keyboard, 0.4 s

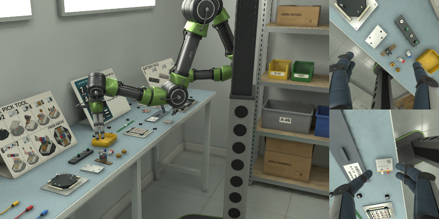R 27 686 2068, 1 100 1, 84 -1 -55, 51, tips 0 -35 146, 12 33 146, -12 33 146. L -291 582 1497, 0 100 0, -30 0 96, 126, tips 0 75 145, 12 -74 146, -12 -74 146. Base. Camera 1632, 0 31 95, 100 0 0

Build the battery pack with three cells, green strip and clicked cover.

R> f3 s1
